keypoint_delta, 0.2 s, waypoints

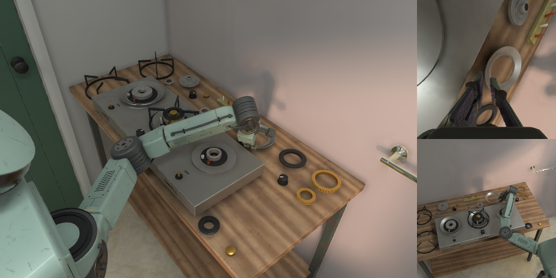R 159 784 902, 18 87 46, 32 -50 81, 14. Base. Camera 840, 1 65 76, 100 -1 0

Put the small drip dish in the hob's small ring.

R499504500500501500500501500 B500500500
